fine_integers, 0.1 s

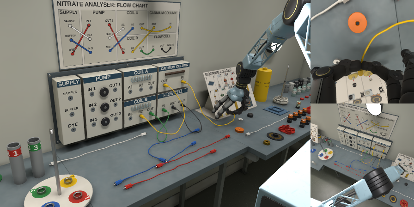R 678 -562 71, 17 -6 -98, 56 82 5, 0, tips 0 -13 158, 30 102 173, 0 5 160, -30 102 173. Base. Camera 13 701 652, 67 -65 -37, -68 -73 3
67794,-56174,7066,8820,28256,-118,0,0,-1297,15808,3034,10185,17287,0,514,16032,-3034,10185,17287,0,0,0

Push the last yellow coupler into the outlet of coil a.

66909,-54554,12179,8405,28287,-41,31,0,-199,15209,3034,9790,17486,0,-1136,14932,-3034,9790,17485,4,0,2
